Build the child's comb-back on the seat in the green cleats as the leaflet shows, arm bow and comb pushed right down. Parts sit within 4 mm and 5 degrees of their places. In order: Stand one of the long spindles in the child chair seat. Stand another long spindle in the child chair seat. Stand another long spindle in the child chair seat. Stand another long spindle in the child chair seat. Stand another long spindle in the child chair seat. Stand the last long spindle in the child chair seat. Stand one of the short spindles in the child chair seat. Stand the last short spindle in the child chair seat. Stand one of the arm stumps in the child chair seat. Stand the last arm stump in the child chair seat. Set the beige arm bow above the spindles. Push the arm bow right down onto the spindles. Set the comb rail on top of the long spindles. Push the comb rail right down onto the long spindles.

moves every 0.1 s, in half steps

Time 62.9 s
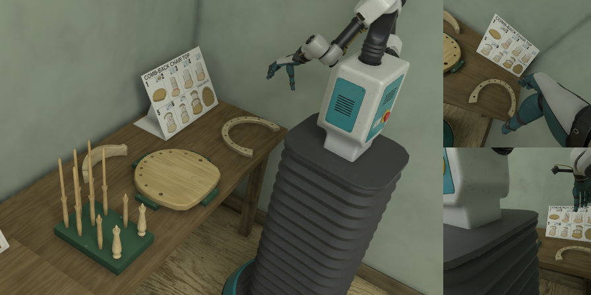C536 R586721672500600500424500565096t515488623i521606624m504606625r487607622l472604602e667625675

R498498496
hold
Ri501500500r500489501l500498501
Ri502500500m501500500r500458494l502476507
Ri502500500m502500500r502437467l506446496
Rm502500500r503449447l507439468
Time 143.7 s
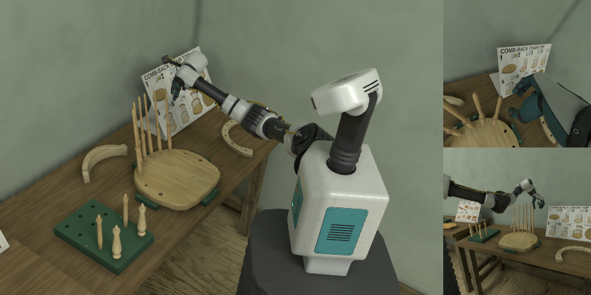C536 R480734652477597494493504600032t515524624i524570625m506571625r490540566l478539560e552709577

R481414485503492500500
R480432466504484499500
R479446452504476499500
R476460438504470499500
R476468427506466500500
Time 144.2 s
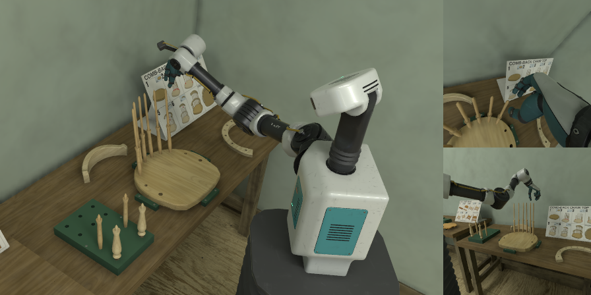C536 R474718643479598494477501597032t515524624i524570625m506571625r490540566l478539560e548706576

R474478417506464500500
R474480411504462499500
R474482411504460499500
R473482410504460499500
R474482411504460499500
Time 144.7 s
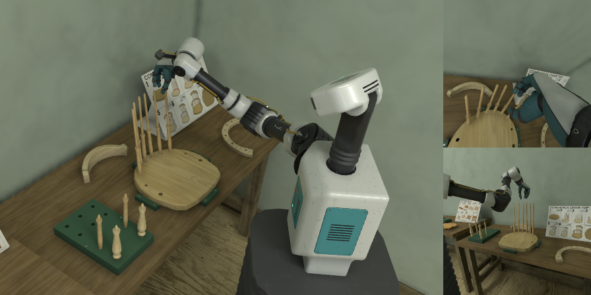C536 R468714622483598493447497585032t515524624i524570625m506571625r490540566l478539560e554709578

R473482410504460499500
R473482413504460499500
R473482410504460499500
R474484411504460499500
R476488413507462498500
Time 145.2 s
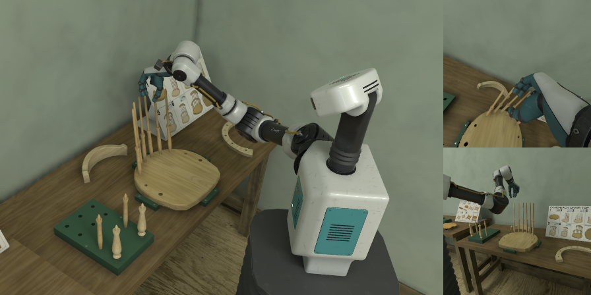C536 R461710600487599492421495561032t515524624i524570625m506571625r490540566l478539560e549713574

R476496413507462498500
R477504411504462499500
R481520410504462499500
R486532411504464499500
R490550412504464499500
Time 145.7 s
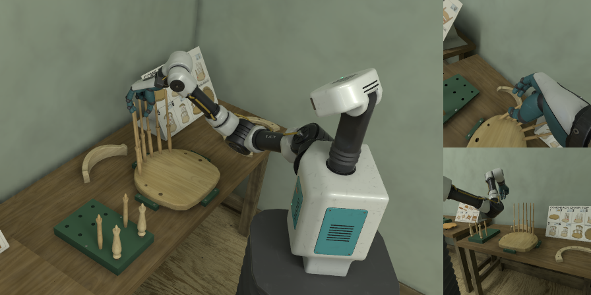C536 R455714578491599493405494532032t515524624i524570625m506571625r490540566l478539560e543721566

R491560414504466499500
R494572411504466499500
R494574411504466499500
R496578412504466499500
R494578411504466499500
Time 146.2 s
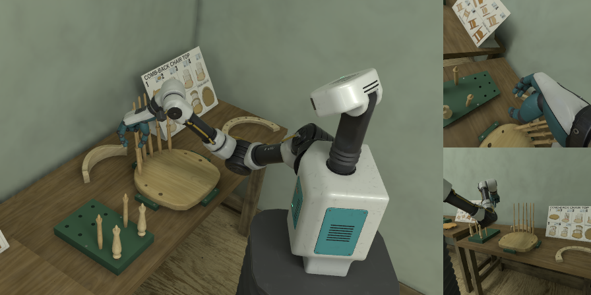C536 R453732557494600495400494502032t515524624i524570625m506571625r490540566l478539560e543734554

R496576412504466499500
R496576412504466499500
R496578412504466499500
R496572415504468499500
R498546445504480499500
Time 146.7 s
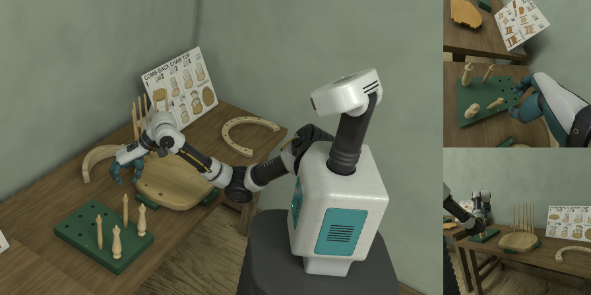C536 R452752535497600498404496473032t515524624i524570625m506571625r490540566l478539560e543746535

R501516476503492500500
hold
hold
hold
R501526499
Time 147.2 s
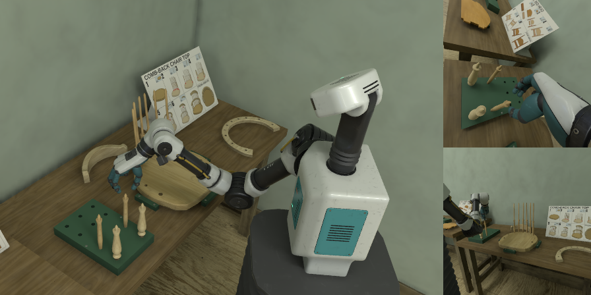C536 R452755533497600499405497470032t515524624i524570625m506571625r490540566l478539560e543748532

R500554497
R501566499
R501556499499500501500
R501550499
R503546497t500505500i500495500m500495500
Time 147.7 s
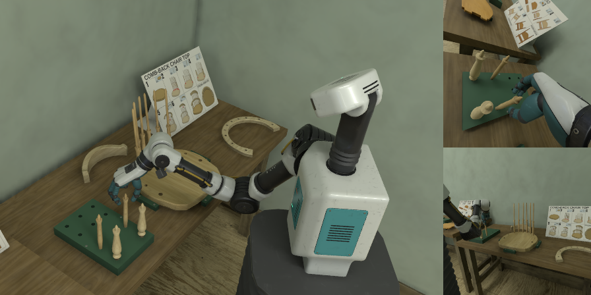C536 R452769533497600498405497469032t515524624i524570625m506571625r490540566l478539560e548751530

R501528499
R503512497i500495500m500495500
Rt500504500i500495500m500495500
Rt500504500i500495500m500495500
Ri500495500m500495500
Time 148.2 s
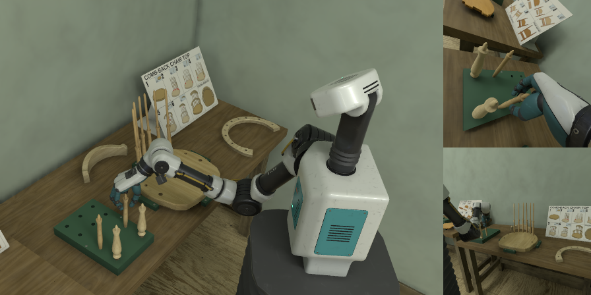C536 R452774533497600498405496470017t515530624i524562625m506563625r490540566l478539560e549752529

Rt500504500i500495500m500495500
Rt500504500i500495500m500495500
Rt500504500i500495500m500495500
Rt499504500i500495500m500494500
Rt499501500i499497500m500499500
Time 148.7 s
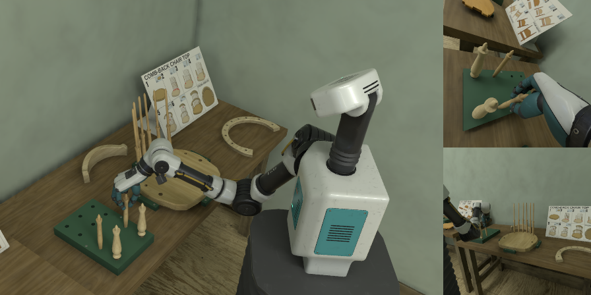C536 R452774533497600498405496470007t515534625i524556626m506556626r490540566l478539560e549752529

Rt500507498i499497499m500497498r500500499l501500499
R501484499t501514495i498496497m499495496r500500497l501500497
R501462499t502517494i498494497m499492496
R501436501i498493497r500500497l501500497
R503422503500502500500i498491497r500500497l501501497
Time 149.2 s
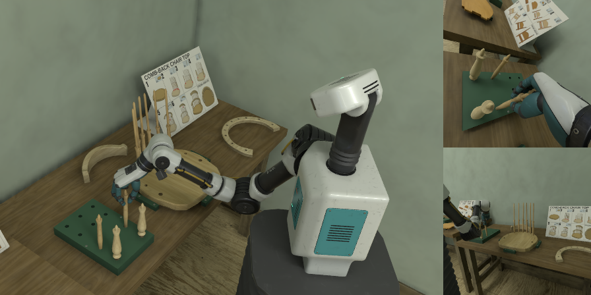C536 R452768533497600498405496470005t516536624i523556625m506556625r490540563l479539557e548751530

R503432520501510499500m500492496
R506456545500522497500r500500497l500500498
R510482568500532494500t501515495r500501497l500500498
R513492579500536494500
R513496582500538494500
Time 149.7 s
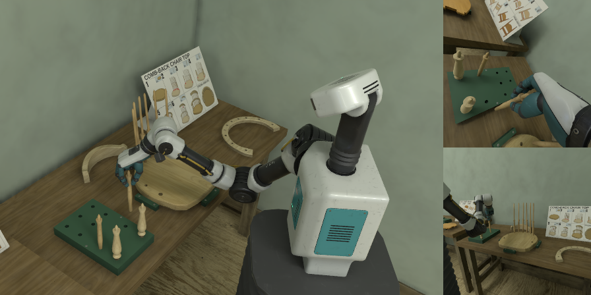C536 R453758545499600498401499489005t516536624i523556625m506556625r490541559l479540553e547746539

R513496582500538494500r500501498l500501498
R513496582500538494500
R511496580500538494500
R513498582501538496500i499492497r499501499l500501499
R511496583501538496500
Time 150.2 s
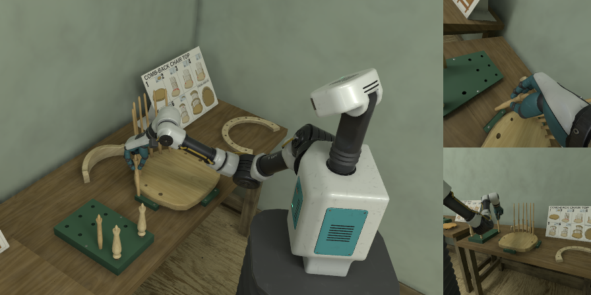C536 R456758566504600497403504522005t516536624i524555625m506556625r490542557l478541551e550741550

R513496582501538496500
R511496580500538494500
R510502571500534494500
R508510558500528497500
R506512534501518499500
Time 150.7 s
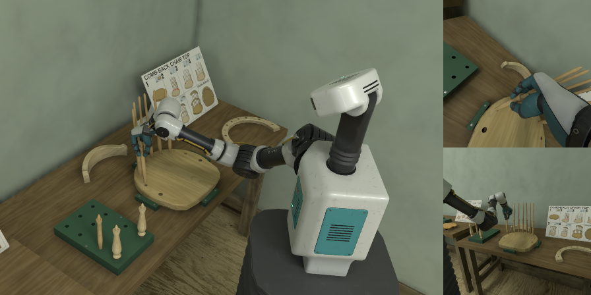C536 R458760586507600495414508550004t516536624i524555625m506556625r490542556l478541551e550737556

R505506515
hold
hold
hold
hold
R500506497
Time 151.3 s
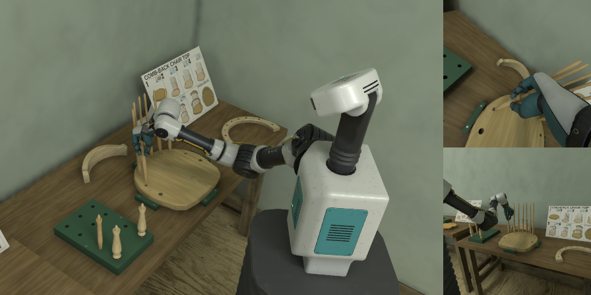C536 R459761588507600495416508553004t516536624i524555625m506556625r490542556l478541551e550736556

R499516496
R501520496
R503516497
R504518496
R504522496
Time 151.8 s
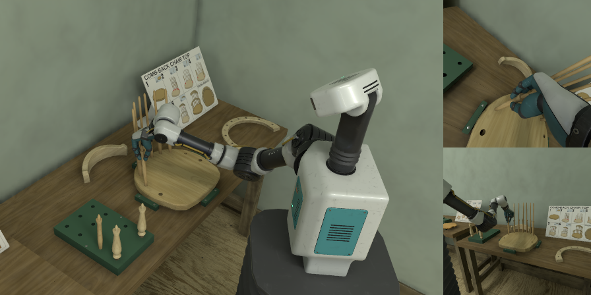C536 R459767587507600495416508553004t516536624i524555625m506556625r490542556l478541551e550738555

R504514496
hold
R501496499
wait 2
R503498497
R508514494
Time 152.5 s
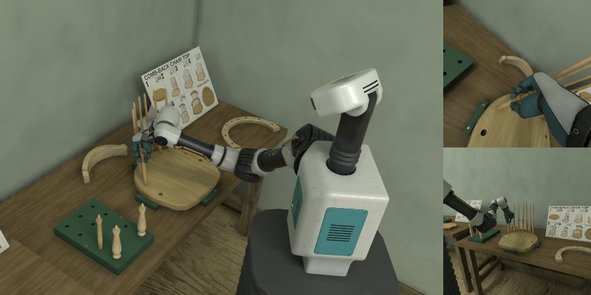C536 R459769587507600495416508553004t516536624i524555625m506556625r490542556l478541551e551739554

R513528490t500511496i498494498m500494497r500501500
R511526491t500504499i499498499m500498499
Rt500499500i500501500m500501500r500499500
R503502497t500497500i500503500m500503500r500499500
Rt501495500i500505500m500505500
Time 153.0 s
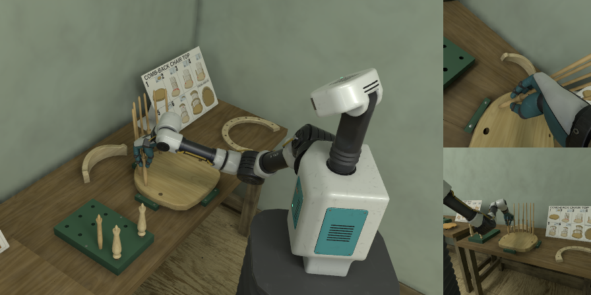C536 R460773586507600495416508553008t515534624i524557625m506558626r490542556l478541551e553741553

Rt500486500i500515500m500514500r500499504l500499501
Rt500490500i500514500m500514500l501498505
Ri500509500m500508500r500499507
Ri499502500m500501500
Rr500500504l500500504
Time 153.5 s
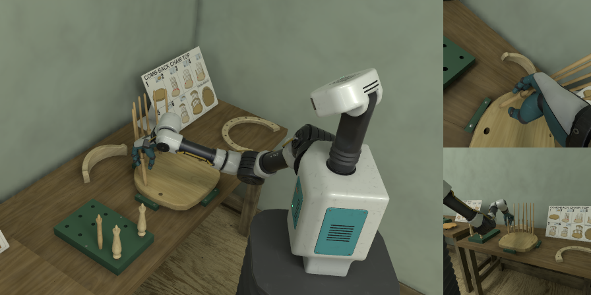C536 R460774586507600495416508553033t515523624i524571625m506572626r490540563l479539555e553741553

R501492499r500500502
R499468499r500500502
R496438501l500500502
R494420503
R496420501
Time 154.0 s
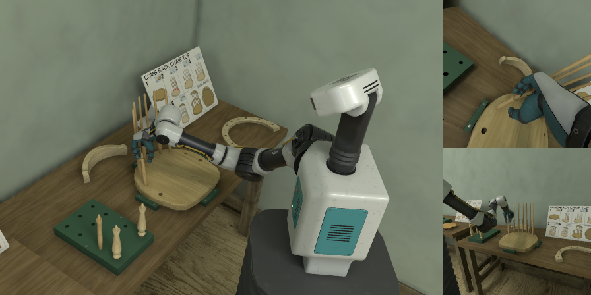C536 R459764587507600495416508553033t515523624i523571625m506571626r490540566l478539559e551738555

R493436479499490501500
R486454456500480503500l501500500
R482476430500470503500
R476488416500464503500
R476496407500460503500
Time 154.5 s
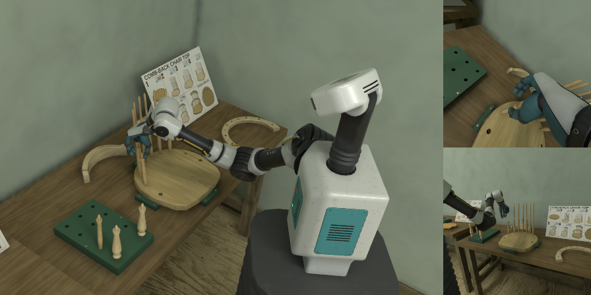C536 R455755575506600496407507537033t515523624i523571625m506571626r490540566l479539560e547738552

R476496404499460504500
R476496407499460504500
R476496407500460506500
R476498407500460506500
R477498406499460504500
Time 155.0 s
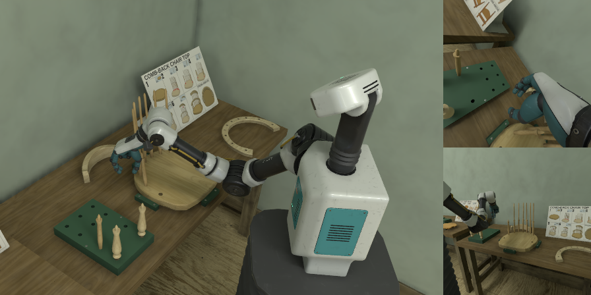C536 R449755552503600498400503502033t515523624i523571625m506571626r490540566l479539560e540743539

R476496407499460504500
R474496406500460503500
R476496407500460503500
R477496406499460504500
R476496407500460506500
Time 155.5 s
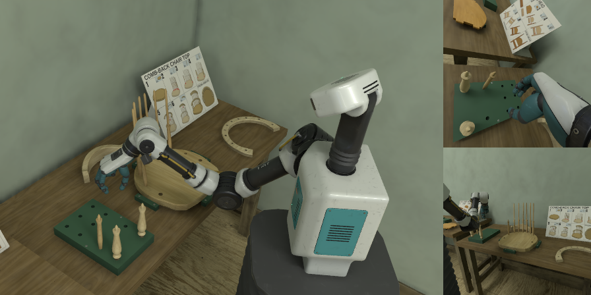C536 R442755529501600498405500467033t515523624i523571625m506571626r490540566l479539560e532743524

R476496407500460506500
R476496407499460504500
R479498410499462504500
R486496439500474503500
hold
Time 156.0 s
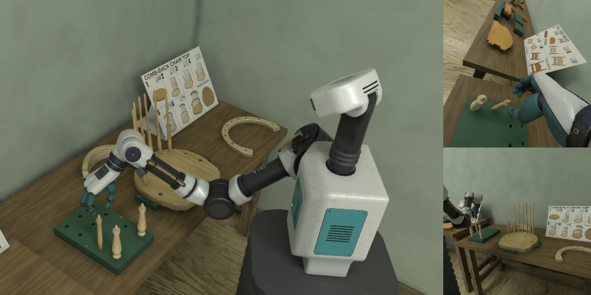C536 R436755507498600498421497439033t515523624i523571625m506571626r490540566l479539560e525739511

R500496497
hold
hold
R501526499
R501554499
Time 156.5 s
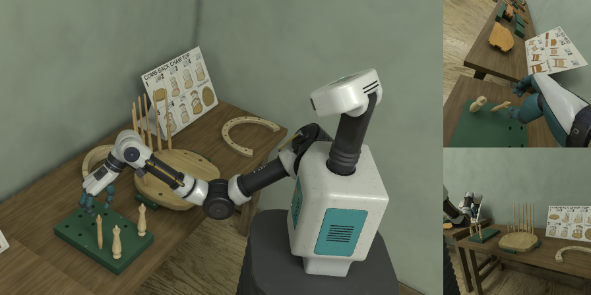C536 R435756507497600498421497439033t515523624i523571625m506571626r490540566l479539560e525739510

R503568500
R503558500
R503550500
R501546499t500505500i500495500m500494500
R500528497
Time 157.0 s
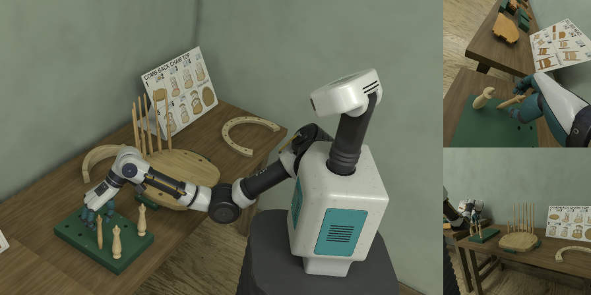C536 R435772508498600498421497439031t515524624i523570625m506570626r490540566l479539560e529743510

R503512497i500495500m500494500
R503500497t500504500i500495500m500494500
Rt500504500i500495500m500494500
Ri500495500m500494500
Rt500504500i500494500m500494500
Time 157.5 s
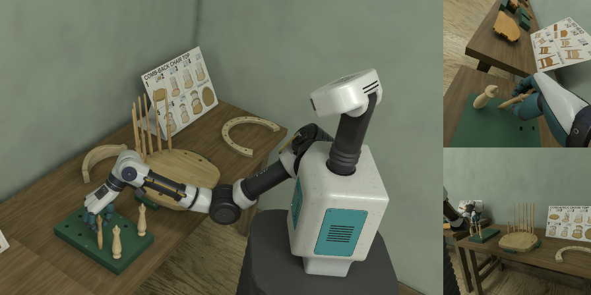C536 R436774507498600498421497439015t516531624i523561626m506559626r490540566l479539560e530743510

Rt499504500i500494500m500494500
R501496499t499504500i500494500m500494500
Rt499500500i500494500m500494499
Rt500504499i500498499m500498498
Rt501511497i499496498m499497497r500500498l500500498
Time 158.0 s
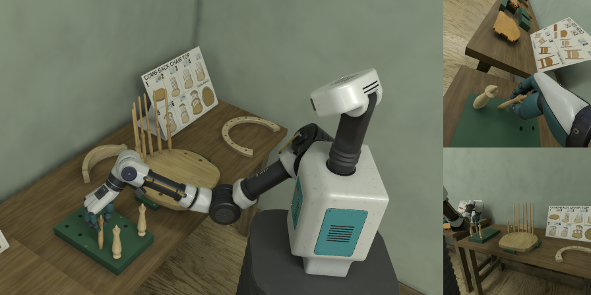C536 R435774507498600498421497439007t515531625i524554626m507553626r490540566l479539560e530743510

R501484499t502518494i499495497m499495497r500500497
R501460499t502517494i498493497m499494497l501500497
R501434501t502515495i498490496m500494497r500500497
R506420506500502500500t501508498i498491497m500498500r500500497l501501498
R513430527500512500500l500500498
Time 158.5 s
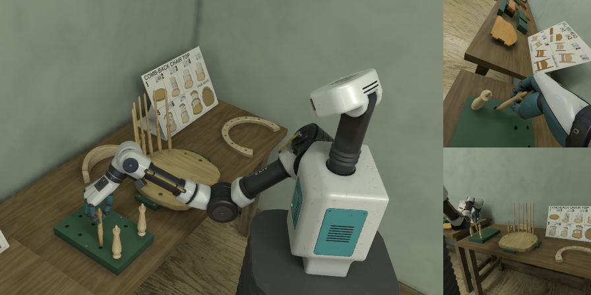C536 R436763508497600498421497439003t515536624i525557626m506550624r490540562l479540556e528742511

R528458557500524497500t501509497m500499500r500500497l500500498
R540486583500534497500t501510497i497490497l500500498
R544494595500540497500r500501497l500501498
R543496594501540496500i497490496l500501498
R541496595503540497500r500501498l500501498
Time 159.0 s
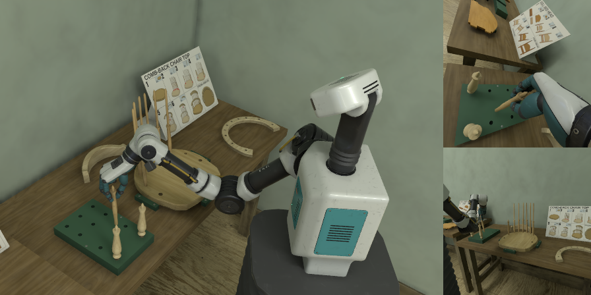C536 R444758528499600498407498464003t515536624i524557626m506550624r490541558l479540553e536745525

R540496594503540497500
R543498594503540497500
R543496594501540496500r500501499l500501499
R544498595503540497500
R543496597501540499500t502510497m501500500r499501499
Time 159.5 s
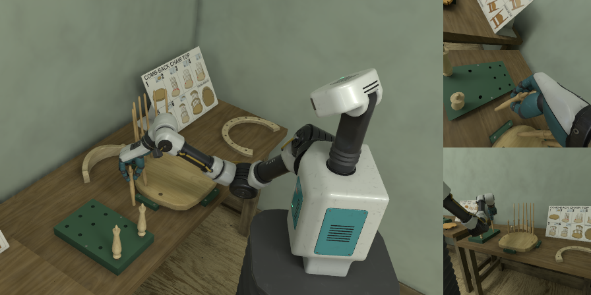C536 R455758553501600500400501499003t515536624i524557626m506550624r490542556l478542551e549745543

R543498594501540499500
R543496594501540496500
R541498593501540496500
R543496597503540497500t501511497i497489496r500501500
R543496597503540497500
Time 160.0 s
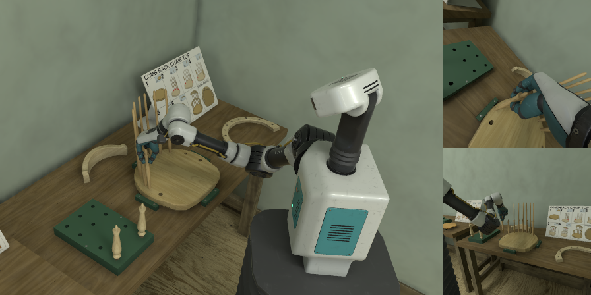C536 R465759577504600500406504533003t516536624i524557626m507550624r490542556l478542551e562737561

R543496597503540497500
R543496594503540497500t501512496i497488495
R544498595503540497500i497487495
R541496595503540497500
R541496595500540497500i498488495
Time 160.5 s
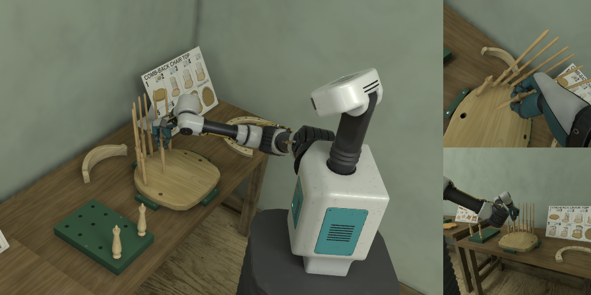C536 R476759602506600500423505564003t516536624i524557626m507550624r490543556l478542551e571725574

R541496595501540499500t500513495
R543496594503540497500i497487495
R544498595503540497500i496487495
R541496595503540497500
R543496597503540497500
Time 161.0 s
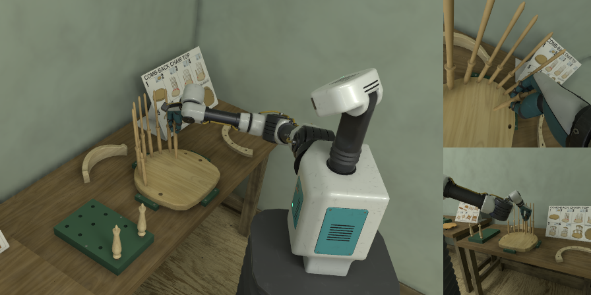C536 R486759627508600498450506586003t515537624i524557626m507551624r490543556l478542551e572717579

R538502584503536497500
R531510566503530497500
R521514539501518499500
R509506514501508499500
R503500500
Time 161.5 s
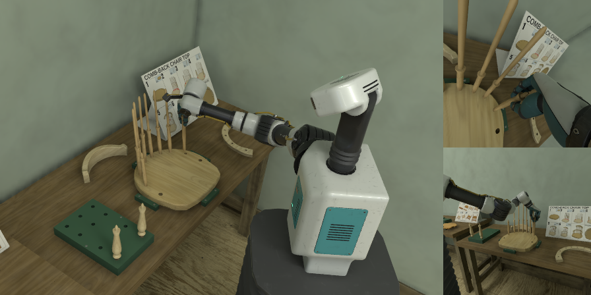C536 R493761642509600497470506595003t515536624i524557626m507551624r490543556l478542551e566718577

hold
hold
R507504504
R510512510
R510510507
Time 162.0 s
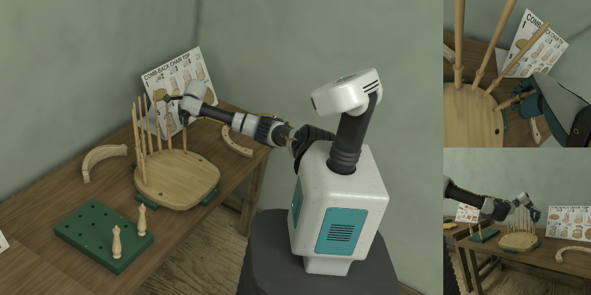C536 R493763643509600497470506595003t515536624i524557626m507551624r490543556l478542551e566719577

R504502501t501513496m500500501
hold
hold
Ri497485494
hold
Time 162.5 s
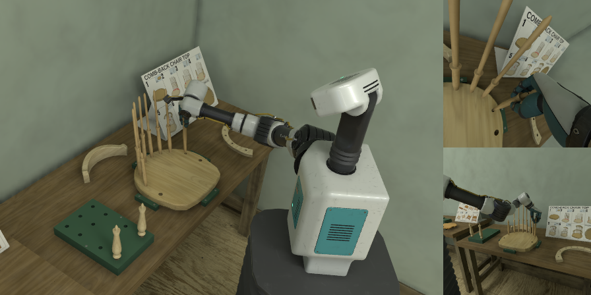C536 R494764643509600497470506595003t515536624i524557626m506551625r490543556l478542551e566719577

hold
R504502496
R504510493
R507518493
R506522494
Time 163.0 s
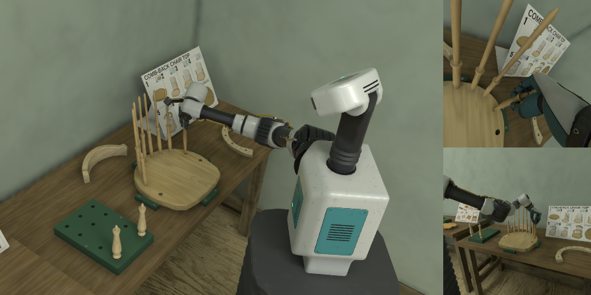C536 R494766643509600497470505595003t515536624i524557626m506551625r490543556l478542551e566720576

R504516496
hold
hold
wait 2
R506514491
R508530486t502510497i497489496
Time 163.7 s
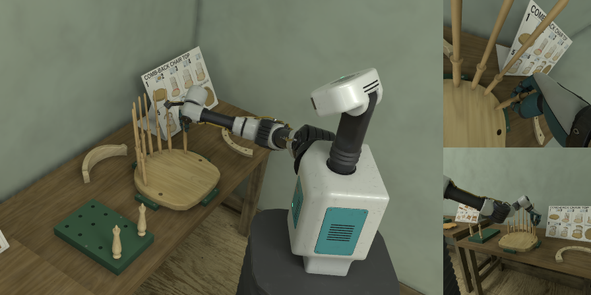C536 R494769642509600497470505595003t515536624i524557626m506551625r490543556l478542551e567721575

R508528486t501504499i499496499
R504508493t500499500i500501500m500501500
Rt500497500i500503500m500504500
Rt499495500i500505500m500506500
Rt500485500i499513499m500521500r500498503l500498504
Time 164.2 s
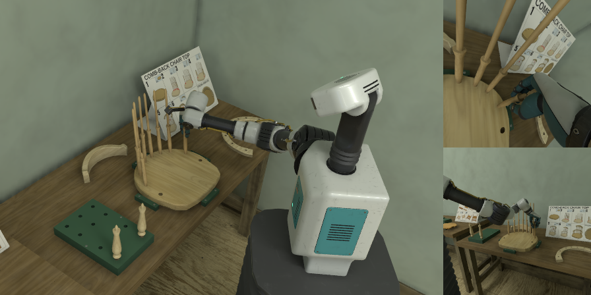C536 R495773641509600497470505595010t515533624i524561626m506554625r490543556l478542551e568723575

Rt500489500i500511499m500517500r500497504l500499503
Rt500494500i500507499r500498506l501498506
Ri500501500m500503500l501500503
Rl500500503
R503494497r500500502l500500502
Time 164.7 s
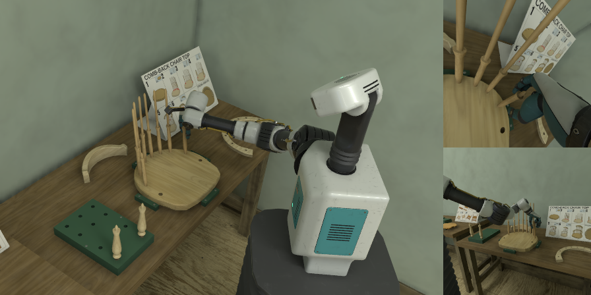C536 R495773641509600497470506595033t515523624i524571625m506571625r490540563l478540557e568723575

R500470500r500500502
R497440500r500500502
R494418503r500500502l501500501
R496422499t500497500i500503500m500503500
R490434485499492501500
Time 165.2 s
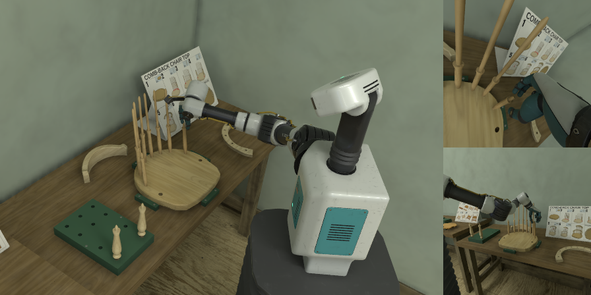C536 R494761641509600497470505595034t515523624i524571625m506571625r490540566l479540559e569717578

R482452464499482501500m500502500l500499501
R475474440499472501500
R468488424499464501500
R463496414499460504500
R463496414499460504500
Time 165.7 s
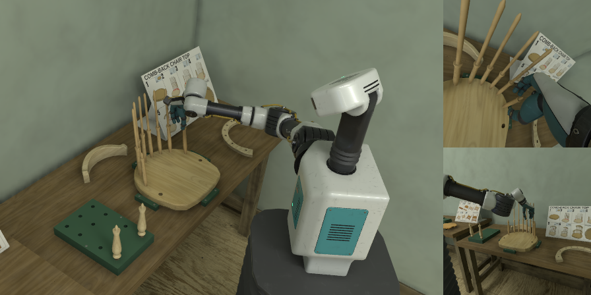C536 R487755627508600499447505585038t515520624i524573625m506573625r490540566l478539560e574711582

R464496413497460503500
R463496414497460503500
R463498414499462504500
R463498414499462504500
R464496413500460503500
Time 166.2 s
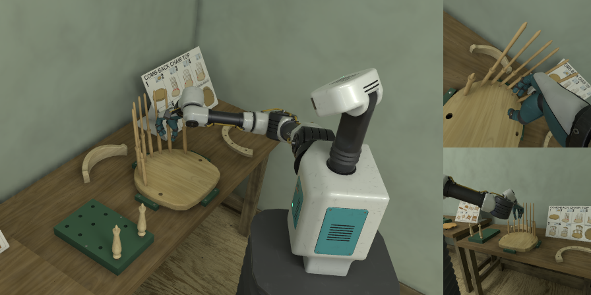C536 R478755606505600500422504562038t515520624i524573625m506573625r490540566l478539560e575716580

R466496412499460501500
R470496410497460503500
R474498409497462503500
R481498404499460504500
R484496401499460504500
